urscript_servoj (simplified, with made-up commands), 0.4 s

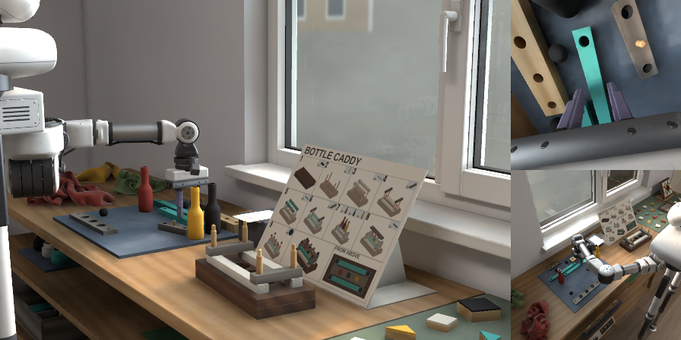R joints -71 94 91 92 86 89 69, 736 232 47, 0 0 -100, -100 0 0, 35. Torso joints 586. Base. Camera -249 -1573 538, 55 82 -18, 83 -56 0
servoj([-1.2453, 1.6460, 1.5837, 1.6143, 1.4950, 1.5583, 1.2065])
rq_move(173)
set_torso([0.586])
set_base([0.000, 0.000, 0.0000])

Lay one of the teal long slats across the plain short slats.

servoj([-1.2457, 1.6176, 1.6154, 1.6199, 1.5253, 1.5268, 1.2020])
set_base([0.000, 0.000, 0.0002])
